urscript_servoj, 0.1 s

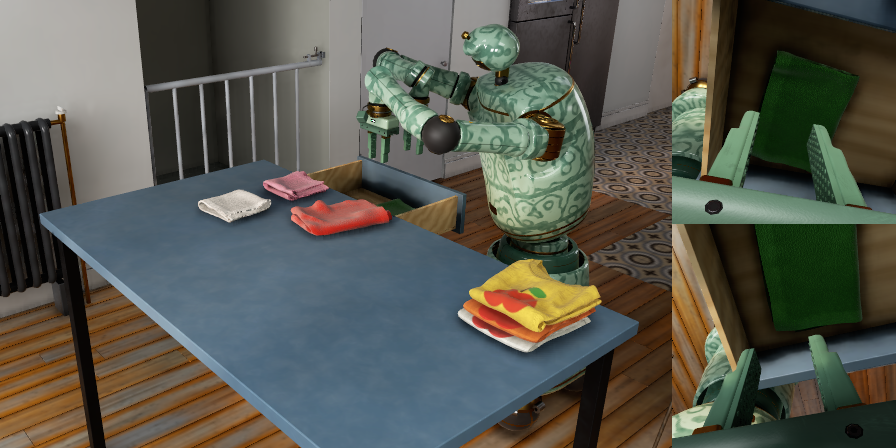R joints 129 18 -85 117 -108 110 -145, 423 -18 900, 4 2 -100, 50 -87 1, 40. L joints 119 19 -78 94 -128 129 60, 542 52 903, 0 -1 -100, 50 -87 1, 40. Torso joints 119. Base. Camera 989 1988 1553, -15 -90 -40, -99 16 0
servoj([2.2568, 0.3113, -1.4838, 2.0466, -1.8866, 1.9270, -2.5366]) # right
rq_move(163) # right
servoj([2.0749, 0.3387, -1.3677, 1.6469, -2.2337, 2.2534, 1.0485]) # left
rq_move(163) # left
set_torso([0.119])
set_base([0.000, 0.000, 0.0000])

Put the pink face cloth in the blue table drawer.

servoj([2.2559, 0.3147, -1.4848, 2.0469, -1.8870, 1.9260, -2.5393]) # right
servoj([2.0746, 0.3352, -1.3691, 1.6417, -2.2342, 2.2527, 1.0469]) # left
set_base([-0.017, 0.035, -0.0047])
